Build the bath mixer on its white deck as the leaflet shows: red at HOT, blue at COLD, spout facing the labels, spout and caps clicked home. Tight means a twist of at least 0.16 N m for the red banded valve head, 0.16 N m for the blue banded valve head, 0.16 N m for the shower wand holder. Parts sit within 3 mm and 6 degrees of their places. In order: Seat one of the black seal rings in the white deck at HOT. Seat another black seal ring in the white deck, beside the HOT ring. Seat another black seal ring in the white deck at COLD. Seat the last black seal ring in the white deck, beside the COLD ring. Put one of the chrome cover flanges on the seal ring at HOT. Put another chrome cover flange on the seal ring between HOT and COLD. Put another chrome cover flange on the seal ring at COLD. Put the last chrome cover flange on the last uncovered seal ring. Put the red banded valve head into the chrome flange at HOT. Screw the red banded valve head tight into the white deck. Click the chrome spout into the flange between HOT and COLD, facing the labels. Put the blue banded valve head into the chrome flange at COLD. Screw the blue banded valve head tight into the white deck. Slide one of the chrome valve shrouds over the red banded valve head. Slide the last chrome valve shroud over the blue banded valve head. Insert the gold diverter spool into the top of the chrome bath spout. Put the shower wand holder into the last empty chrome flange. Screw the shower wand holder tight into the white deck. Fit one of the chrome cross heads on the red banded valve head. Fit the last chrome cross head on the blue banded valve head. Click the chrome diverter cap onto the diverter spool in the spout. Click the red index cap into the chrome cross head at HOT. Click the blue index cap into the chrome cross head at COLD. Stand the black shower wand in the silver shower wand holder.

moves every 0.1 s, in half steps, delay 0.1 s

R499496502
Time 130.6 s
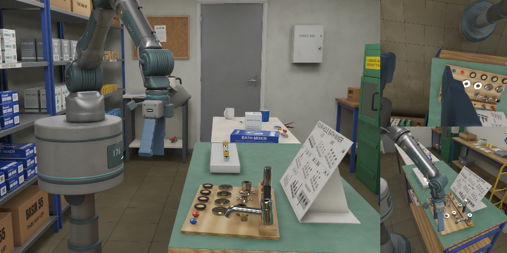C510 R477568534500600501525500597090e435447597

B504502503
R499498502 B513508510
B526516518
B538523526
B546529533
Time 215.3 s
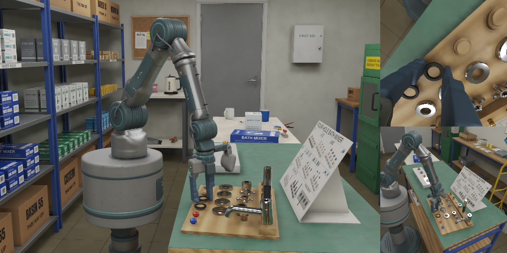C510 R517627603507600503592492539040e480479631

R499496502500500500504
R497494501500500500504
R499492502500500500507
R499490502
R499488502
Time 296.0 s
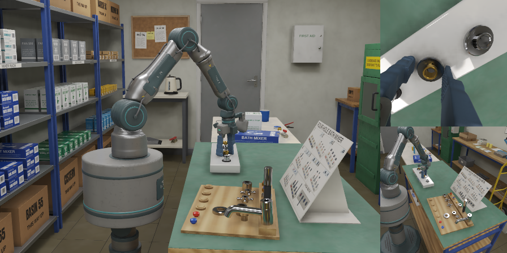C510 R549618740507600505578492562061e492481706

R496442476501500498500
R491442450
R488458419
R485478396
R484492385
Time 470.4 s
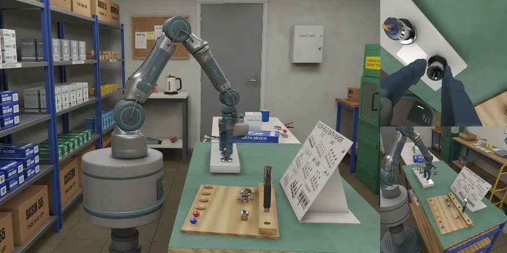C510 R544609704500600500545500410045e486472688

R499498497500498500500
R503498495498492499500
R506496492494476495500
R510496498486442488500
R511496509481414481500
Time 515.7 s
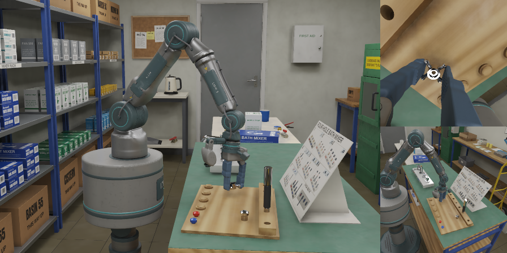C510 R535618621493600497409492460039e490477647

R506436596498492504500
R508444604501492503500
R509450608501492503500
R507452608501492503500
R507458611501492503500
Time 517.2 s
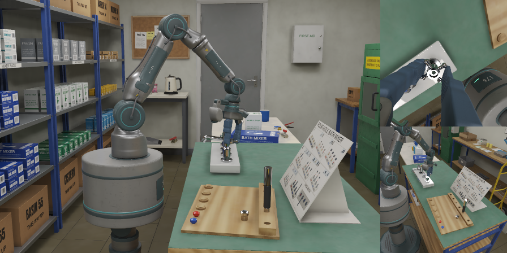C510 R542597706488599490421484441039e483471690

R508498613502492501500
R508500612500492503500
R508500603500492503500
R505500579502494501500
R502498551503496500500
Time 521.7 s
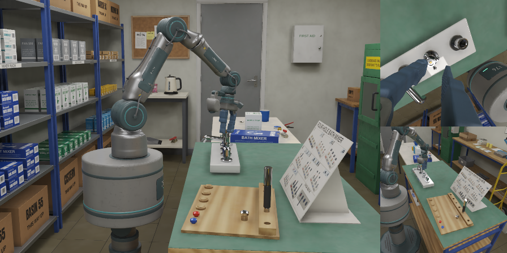C510 R539586726488599489425484436036e478470696

R498476391501510498500
R498496382501510498500
R500498380500510497500
R498498380500510497500
R498498380500510497500
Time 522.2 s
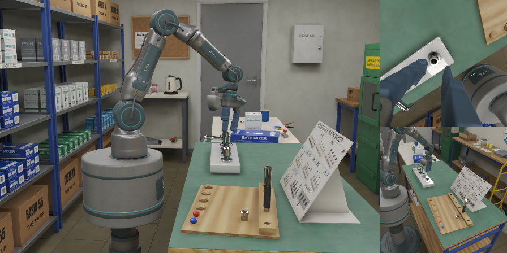C510 R539583697489599493419486443036e472465683

R499498380500510497500
R498500381499510497500
R499500380499510497500
R498498381499510497500
R499498381499510497500
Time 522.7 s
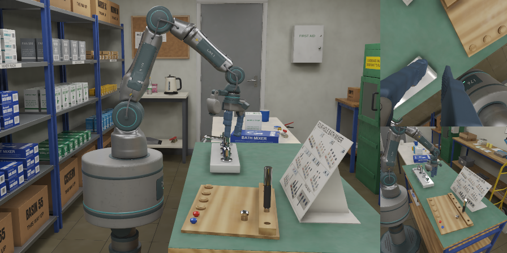C510 R540583666490599496414489451036e470464672

R499498380499510495500
R499500381498510495500
R499500382499510497500
R499500381499510497500
R500498380499510497500
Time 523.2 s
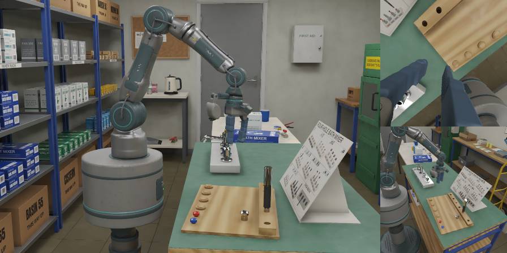C510 R540583635493600498409493459036e471465662

R497498380499510497500
R499500382497510497500
R499500383497510497500
R499500382499510497500
R499500382499510497500
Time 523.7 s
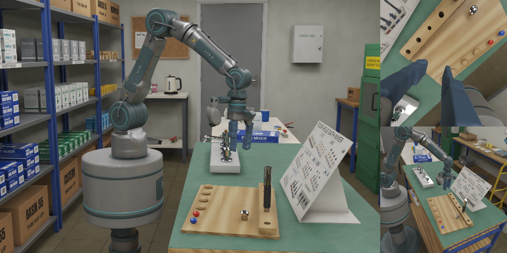C510 R540583605495600500406496467036e475469648

R499500383499510497500
R498498384497510495500
R499500382497510495500
R498500383499510496500
R500506386499510498500
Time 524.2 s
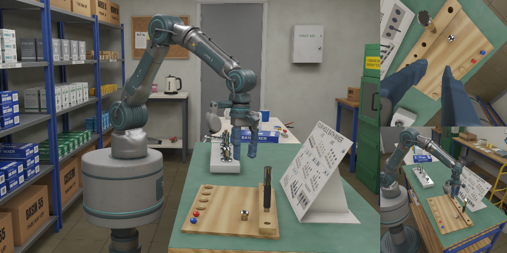C510 R540583574499600501403499476036e479477632

R500534403499510498500
R500566428499508498500
R500590461
R498596487
R498580502
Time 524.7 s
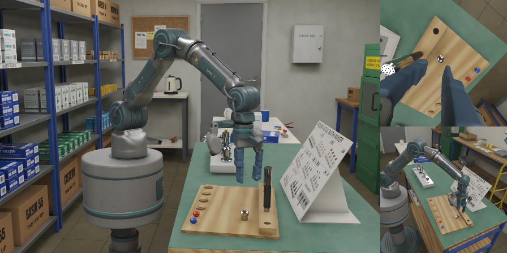C510 R540601557500600501402500481036e485490618

R497552504
R500524502
hold
hold
R497496504
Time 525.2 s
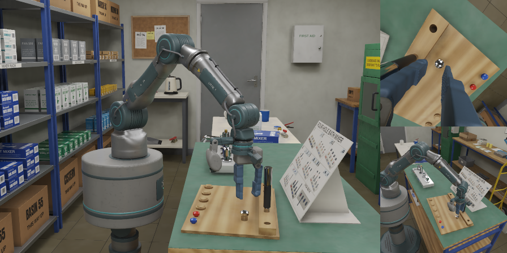C510 R541608557500600500402500481036e487492617

hold
R498500502
R495522503
R491546506
R491556506
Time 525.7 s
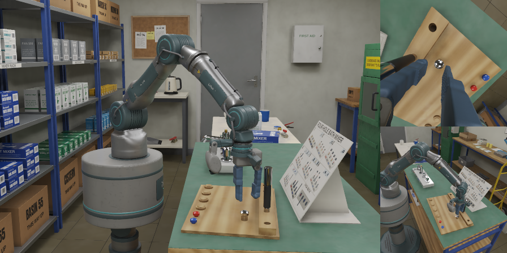C510 R540613558500600500402500481036e488494615

R493552505
R495542503
R497532504
R502516502
R504504503
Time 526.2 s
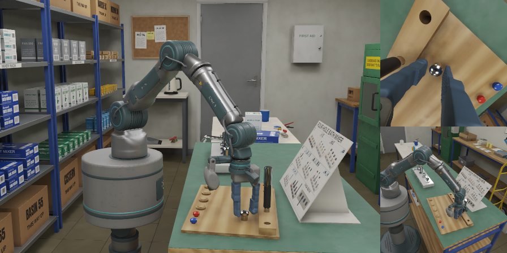C510 R539624558500600500402500481036e490499613

hold
R500498502
R498498502498500500464
hold
R500496502
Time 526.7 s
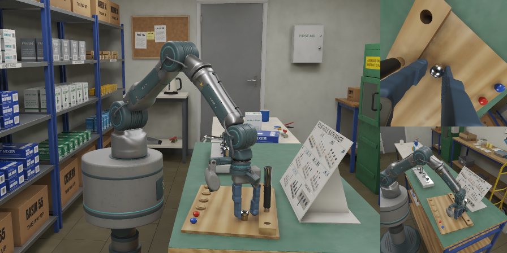C510 R540624558500600500402500481032e490499613

hold
hold
hold
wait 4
R499496506
hold
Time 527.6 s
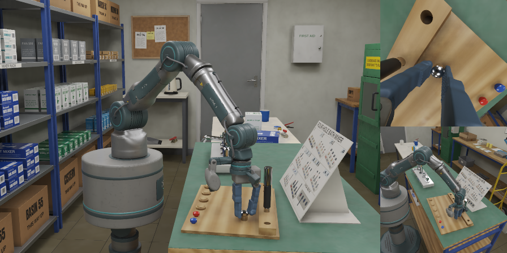C510 R540624558500600500402500481026e490499613

hold
hold
R497472506
R498442512
R499416535
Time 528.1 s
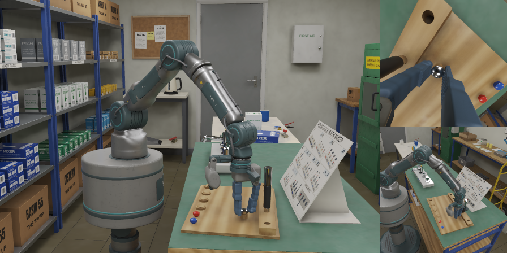C510 R540619559500600499402500481026e489495615

R498410561
R500420584
R501436600
R501448608
R501454612
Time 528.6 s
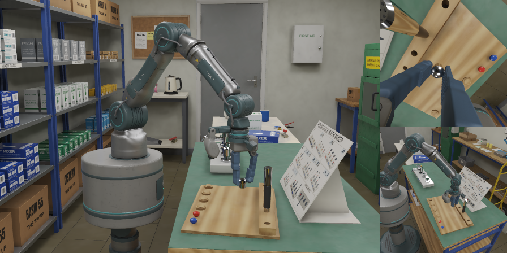C510 R540600581500600498402500481026e483479632

R500458614
R500458614
R500458614
R500458614
R502458615
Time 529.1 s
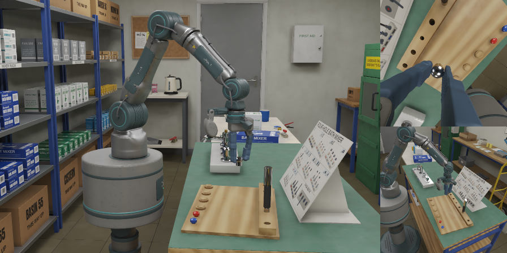C510 R540590610500600498402500481026e475469650

R502458615
R500462614
R500466616
R501472618
R501476618
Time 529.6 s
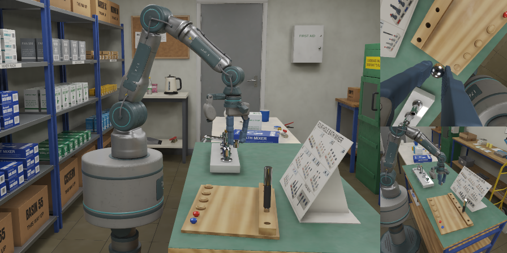C510 R541581639500600498402500481026e466463664

R501484620504500499500
R501490620
R501496620
R501498620
R503498623
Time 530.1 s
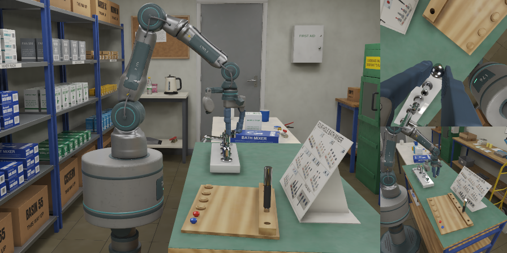C510 R541579670501600499402500481026e462461673

R501498622
R501498620
R501498620
R501500620
R501500620
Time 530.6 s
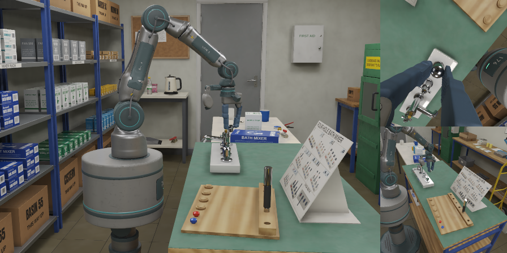C510 R541579701501600498402500481026e465462681

R501498620
R501498620
R499500620
R500500618
R500498618
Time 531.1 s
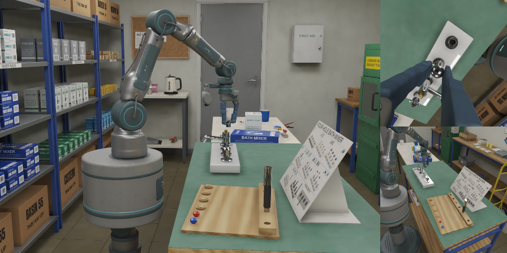C510 R542579732501600498402500481026e471466693

R502498618
R500500616
R502500608
R501498582
R500498553504500501500
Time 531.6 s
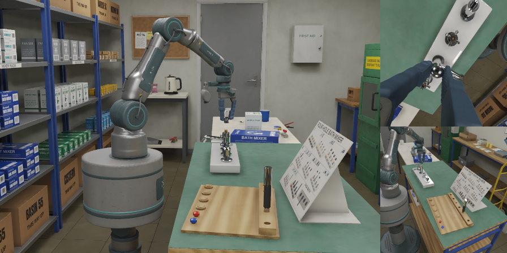C510 R542579760501600498402500481026e476472707

R497498524
R498498508
hold
hold
hold
hold
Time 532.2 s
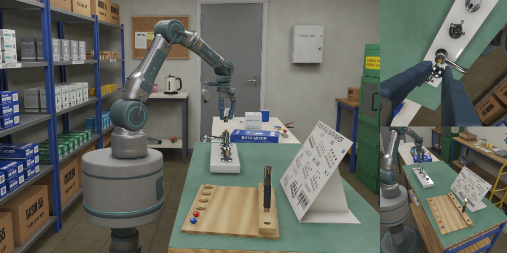C510 R542579764500600500402500481026e477473708

R499498496
hold
R499496496
hold
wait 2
R496520497
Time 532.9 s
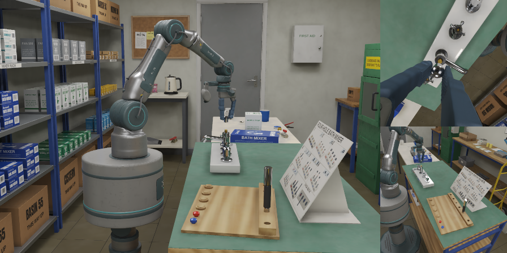C510 R543579763500600500402500481026e477473708

R495542495
R495546495500498500500
R498532498
R496522497500500500500
R496518497
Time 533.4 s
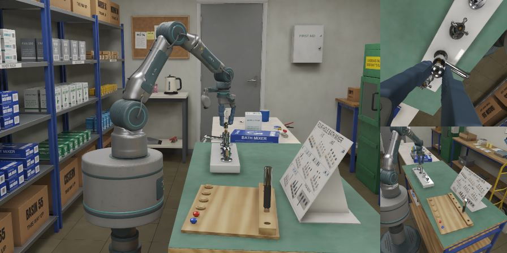C510 R542588763500600500402500480026e480476711

R498514498
R498514500
R498512500
R496510499
R496510499
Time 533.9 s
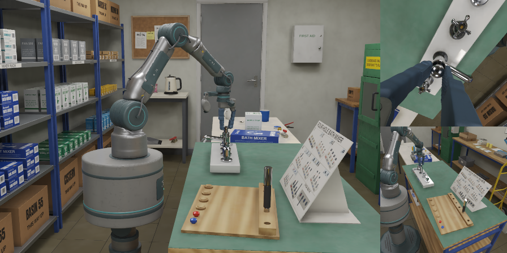C510 R542592763500600500402500481026e481477711

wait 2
R496504499
R496500499
R496496499
R496494499
R496492501
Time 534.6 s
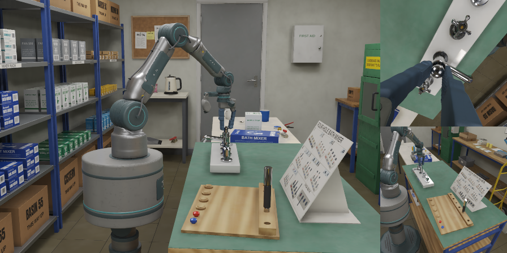C510 R543592762500600500402500481026e481477711

hold
hold
R496492501500500498510
R496492501500500498507
R496494499
hold
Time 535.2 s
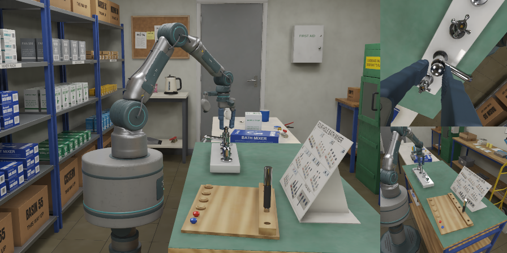C510 R542591763500600499402500481033e481476711

hold
hold
hold
R496478497
R493460493500500500495
R490448469500500502500
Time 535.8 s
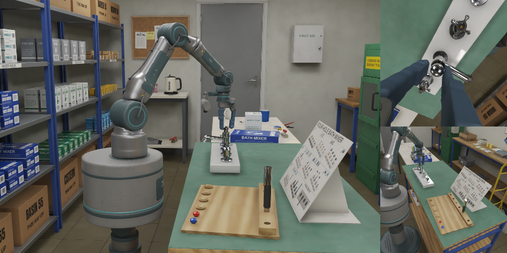C510 R542589763500600499402500481033e479475710

R488450438
R483464411499502504500
R478482394499502506500
R477494388499502506500
R479496386499502506500
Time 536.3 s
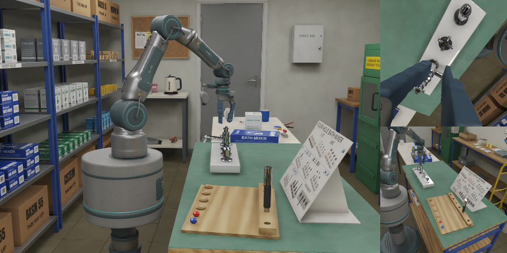C510 R538581743497600500402497482028e472467697

R478496386497504506500
R478496386497504506500
R477498386497502506500
R476498385497502506500
R476498385497502506500
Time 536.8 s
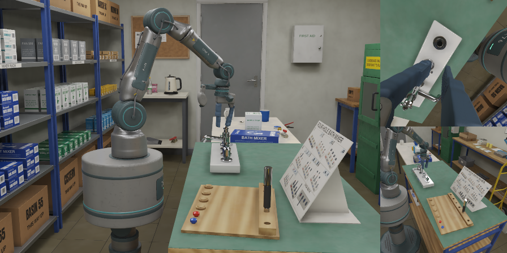C510 R533581714492600499402492484028e465463684

R478498385497502506500
R477498385497502506500
R477498383497502506500
R477498383495502503500
R478498386495502503500
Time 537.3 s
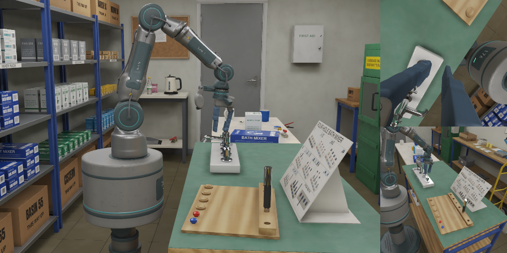C510 R527581684488599500402488486028e459461675

R477498386497502506500
R479498384497502506500
R479498384495502505500
R478498386495502505500
R477498386495502505500
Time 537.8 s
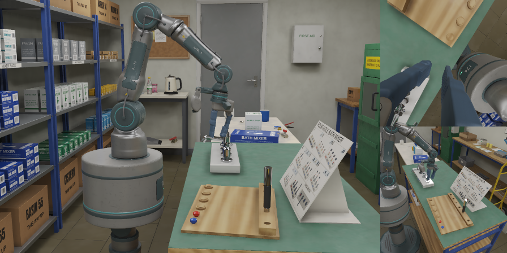C510 R522581655483599499402483488028e459461669

R477498385495502506500
R476498387497502506500
R478498387497502506500
R478498385495502506500
R479500385495502506500
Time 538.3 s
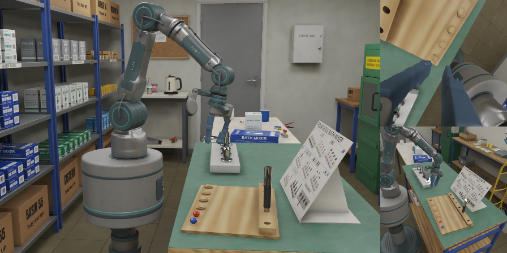C510 R517581626479598499403479490028e462462659

R478500387497502506500
R478502388497502506500
R477510388496502506500
R479520390496502506500
R480538398
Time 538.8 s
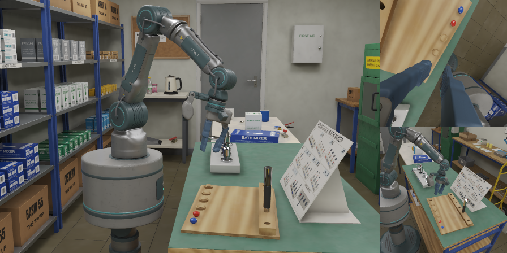C510 R511582596475597499404475493028e469468645

R481556404498500504500
R484572417
R487584427
R488588439496500500500
R490584447
